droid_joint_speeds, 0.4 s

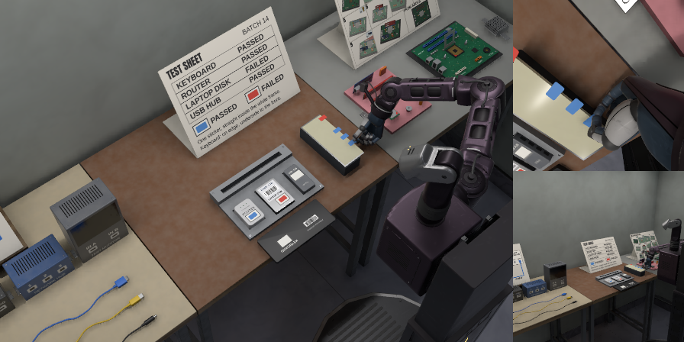R joints 97 66 -114 100 120 -58 110, 453 -191 847, -2 93 -38, 1 -38 -93, 0, tips 15 32 90, 16 42 91, 6 37 59, -8 34 53, -17 33 48. Torso joints 568. Base. Camera -318 766 2430, 45 -35 -82, -63 -78 -2

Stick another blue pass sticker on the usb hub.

[0.05, 0.02, 0.02, 0.02, 0.01, -0.06, 0.04, 1.00, 0.000, 0.000, 0.000, 0.000, 0.000, 0.000, 0.000, 0.000, -0.006, 0.000, 0.000, -0.004, -0.001, 0.000, -0.004, 0.000, 0.000, 0.000, 0.000]
